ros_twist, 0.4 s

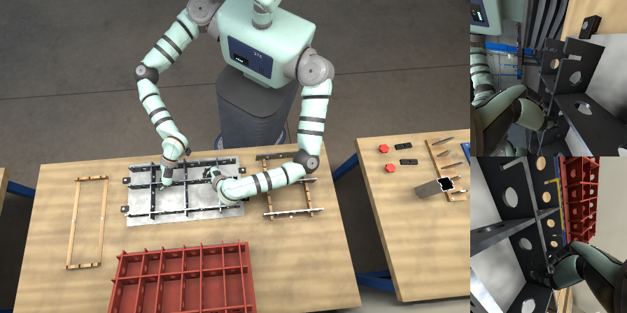R 634 -67 57, 36 -45 -82, 77 63 -1, 0, tips 12 32 104, 18 45 105, 3 45 105. L 519 75 57, 35 -44 -82, 77 63 -1, 0, tips 13 -32 105, 18 -45 106, 3 -46 104. Base. Camera 702 329 1069, -30 -20 -93, -55 84 0

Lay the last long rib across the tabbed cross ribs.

right_twist: {linear: {x: 0.001, y: -0.001, z: 0.023}, angular: {x: 0.00, y: 0.00, z: 0.00}}
right_gripper: {position: 0.006}
right_thumb: {thumb_x: 0.000, thumb_y: -0.021, thumb_z: 0.005}
right_index: {index_x: 0.001, index_y: 0.017, index_z: 0.005}
right_middle: {middle_x: 0.000, middle_y: 0.011, middle_z: 0.003}
left_twist: {linear: {x: -0.001, y: 0.001, z: 0.025}, angular: {x: 0.00, y: 0.00, z: 0.00}}
left_gripper: {position: 0.006}
left_thumb: {thumb_x: -0.001, thumb_y: 0.027, thumb_z: 0.008}
left_index: {index_x: 0.002, index_y: -0.022, index_z: 0.006}
left_middle: {middle_x: 0.000, middle_y: -0.014, middle_z: 0.004}
cmd_vel: {linear: {x: 0.000, y: 0.000}, angular: {z: 0.000}}
